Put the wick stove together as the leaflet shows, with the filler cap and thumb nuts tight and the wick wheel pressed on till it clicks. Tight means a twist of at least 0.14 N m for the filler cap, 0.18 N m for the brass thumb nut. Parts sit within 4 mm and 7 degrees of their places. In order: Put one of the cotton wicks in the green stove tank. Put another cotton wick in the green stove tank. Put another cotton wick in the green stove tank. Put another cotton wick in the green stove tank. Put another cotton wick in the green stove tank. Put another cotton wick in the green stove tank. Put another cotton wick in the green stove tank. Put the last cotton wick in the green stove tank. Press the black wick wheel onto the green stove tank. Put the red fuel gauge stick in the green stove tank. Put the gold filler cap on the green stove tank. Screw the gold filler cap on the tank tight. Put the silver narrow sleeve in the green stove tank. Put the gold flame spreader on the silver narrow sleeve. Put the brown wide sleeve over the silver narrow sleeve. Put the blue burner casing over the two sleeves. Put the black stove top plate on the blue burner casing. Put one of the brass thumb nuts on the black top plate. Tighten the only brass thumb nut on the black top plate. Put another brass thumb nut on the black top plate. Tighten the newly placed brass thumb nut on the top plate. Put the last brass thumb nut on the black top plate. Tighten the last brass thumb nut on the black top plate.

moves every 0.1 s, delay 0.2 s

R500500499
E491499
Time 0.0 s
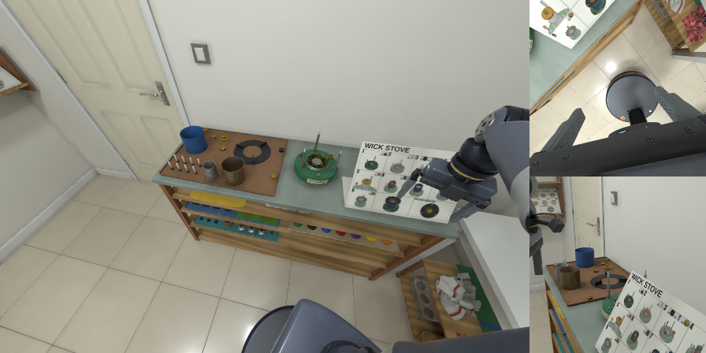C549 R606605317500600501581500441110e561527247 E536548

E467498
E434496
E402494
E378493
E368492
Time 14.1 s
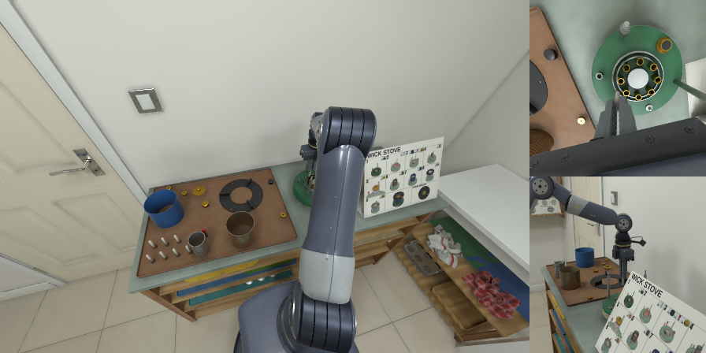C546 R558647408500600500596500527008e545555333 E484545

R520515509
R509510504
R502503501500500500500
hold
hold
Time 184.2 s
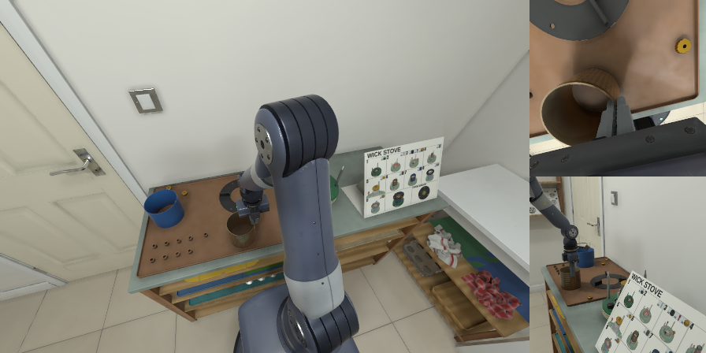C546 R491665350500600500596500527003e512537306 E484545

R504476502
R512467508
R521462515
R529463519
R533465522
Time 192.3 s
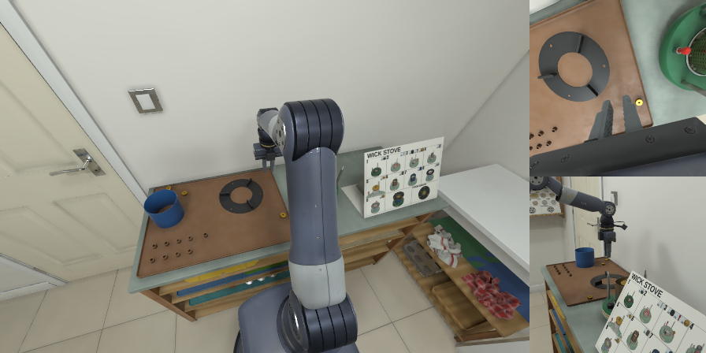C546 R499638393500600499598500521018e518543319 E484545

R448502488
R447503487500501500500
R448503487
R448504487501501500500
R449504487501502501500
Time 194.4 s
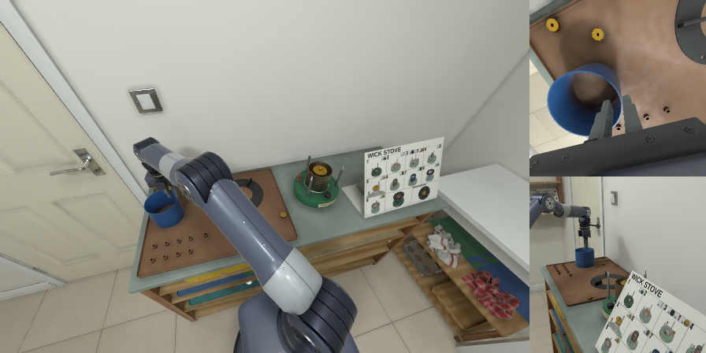C546 R408653372500600500599500514018e471573319 E484545

R502515499
R502517499
R502515499
R501508499
R501502499
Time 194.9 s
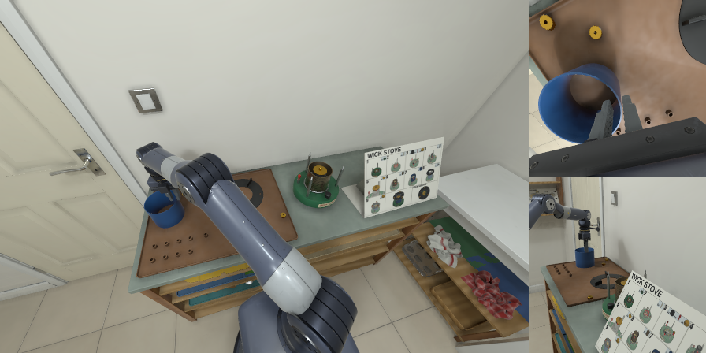C546 R408659372500600500599500514018e470575320 E484545

hold
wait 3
R502499500
hold
R502498500
hold
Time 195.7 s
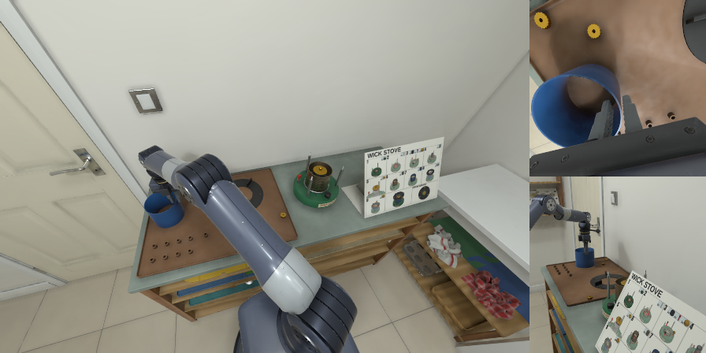C546 R408661372500600500599500514018e470575320 E484545

hold
hold
R501499499500500500482
hold
hold
hold
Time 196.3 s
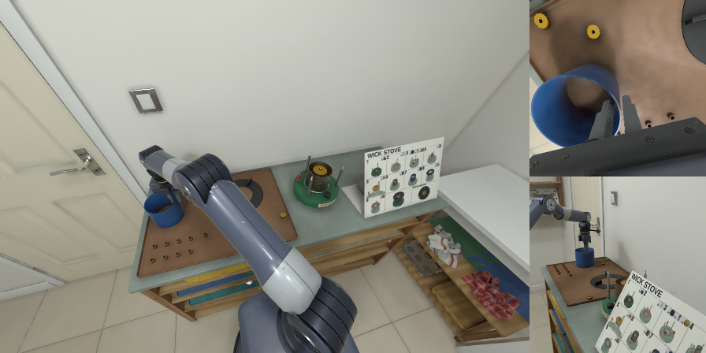C546 R408661372500600500599500514013e470575320 E484545

R504493500
R508483501
R518474504
R533471507500499501500
R544472510
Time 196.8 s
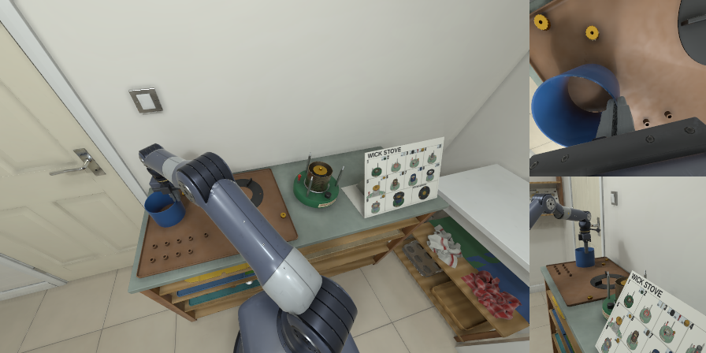C546 R411657372501600500599499514003e473570319 E484545

R549474510
R551476510500499500500
R551477511
R551479511
R552479511499499501500
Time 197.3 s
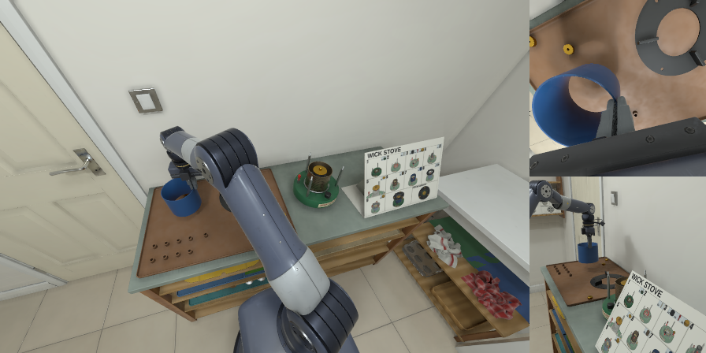C546 R432644378500600500599500516004e486557318 E484545

R551480510
R552480511500499500500
R553481511
R552481511500499500500
R553481511500498501500
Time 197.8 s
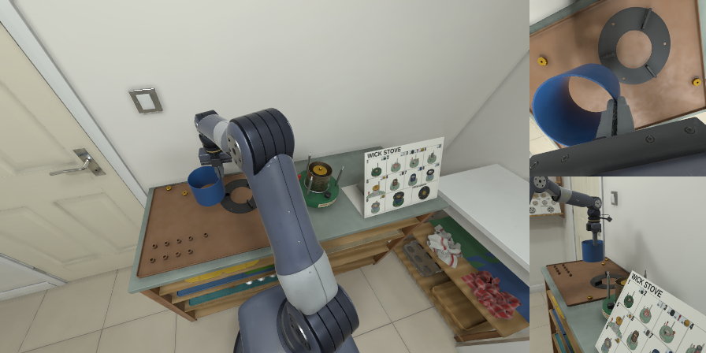C546 R463633385500600500598500518004e504545316 E484545

R552482511
R552483511
R552484511500499500500
R553483511
R553483511500499500500
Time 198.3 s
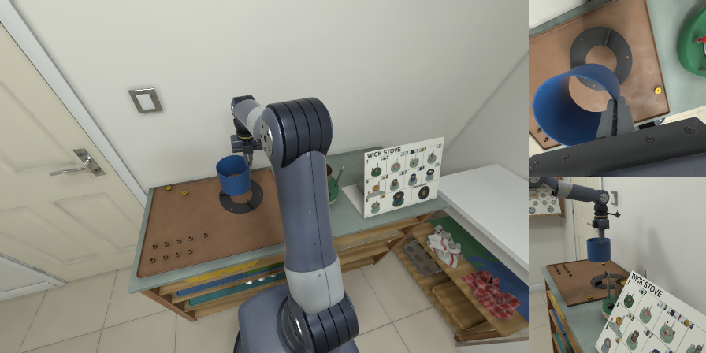C546 R488625391500600500598500520004e515541314 E484545

R553484512
R552485511500499501500
R553485512
R553486511500499500500
R553487511500498500500
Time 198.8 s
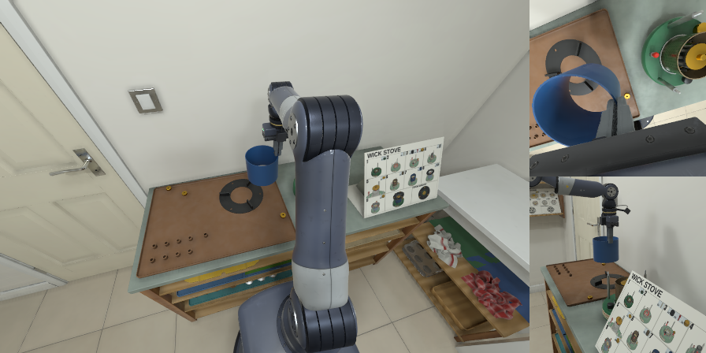C546 R520616398500600500597500522004e528540316 E484545

R554488512
R553489512
R554491511500499500500
R553493511
R554495511501499500500
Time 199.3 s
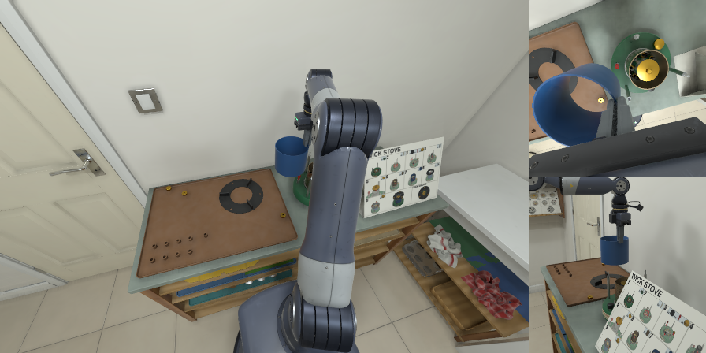C546 R549610405500600500597500524004e539545322 E484545

R552500511
R546506510
R535514508
R522521504500499501500
R509518501
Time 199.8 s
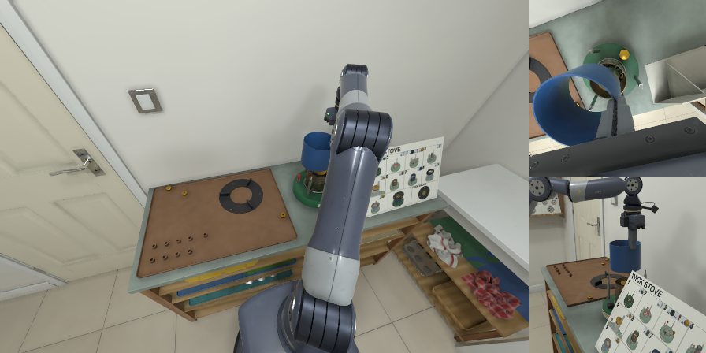C546 R576611412500600501597500526004e551555331 E484545

R502508499500500500500
hold
hold
R499497499500500501500
hold
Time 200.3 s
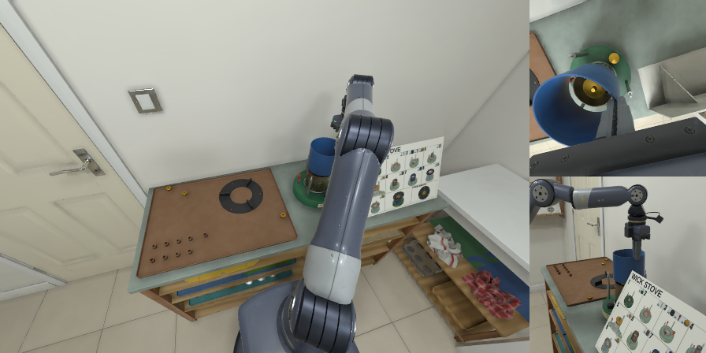C546 R580618412500600500596500527003e553557332 E484545

hold
R500499498
R500500498
R500508498
R501517498500500501500
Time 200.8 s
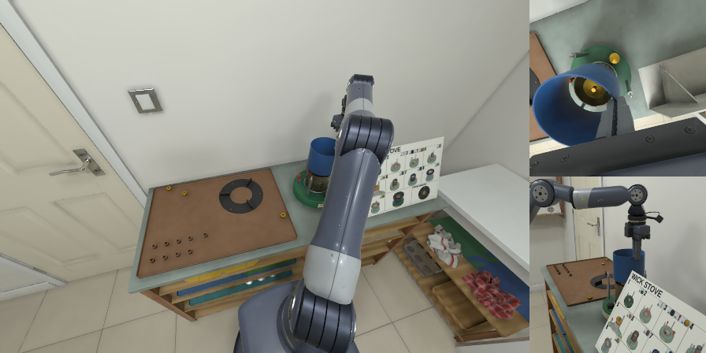C546 R580618412500600500596500527003e553557332 E484545

R501524498499500502500
R500527499
R499529499
R499528498500500501500
R499528498499500502500
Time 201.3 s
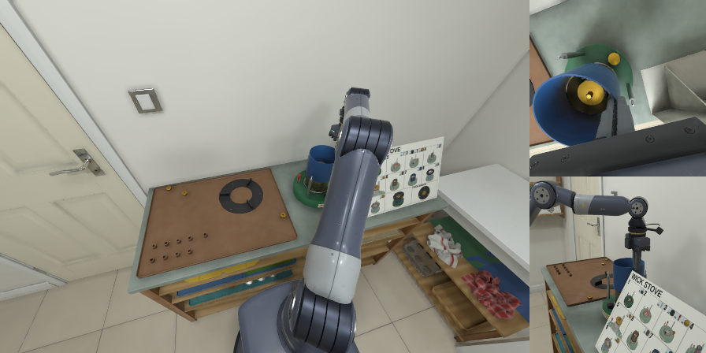C546 R580630412499600500596501526004e554558333 E484545

R500528499
R500524499
R499519498500500501500
R499510498
hold
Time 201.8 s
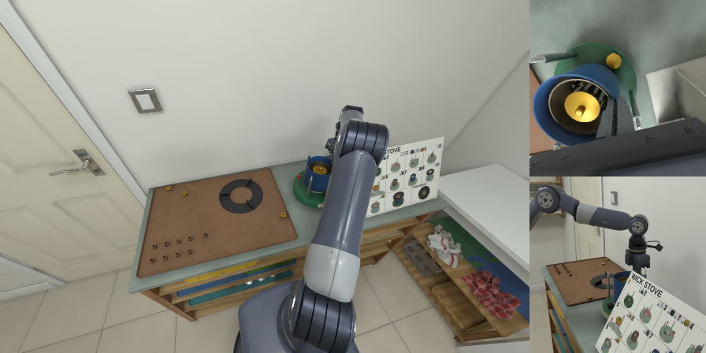C546 R580646412497600499596503526003e555563336 E484545

hold
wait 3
R499498498
hold
hold
R499498499
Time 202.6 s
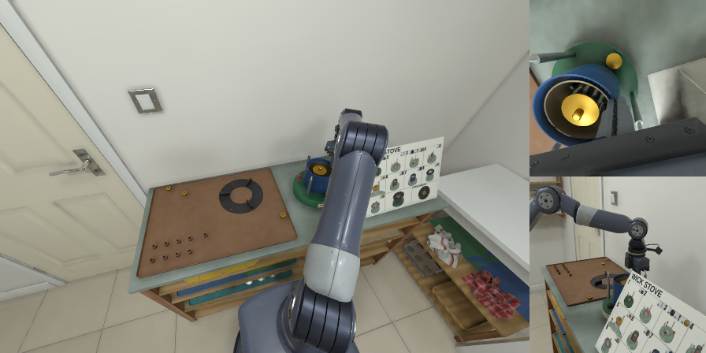C546 R580647412497600499596503526004e555563336 E484545

hold
R499499499500500500540
R500499499500500500540
R500499498500500500540
R500500498500500501540
R500500499500500501535
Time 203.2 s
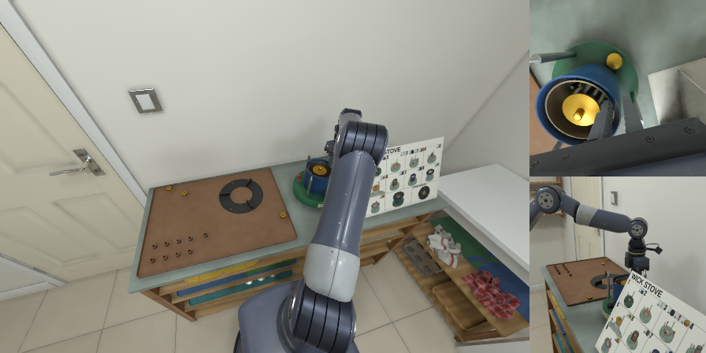C546 R580647412498600499596503526028e555563336 E484545

R500500499500500500500
hold
hold
hold
hold
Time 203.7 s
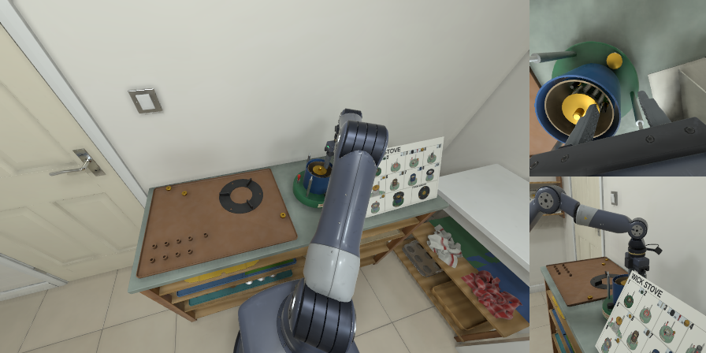C546 R580647412497600499596503526063e555563336 E484545

R499493499
R498482499
R489477498
R476480496
R463485496500501500500
R454492495500502500500
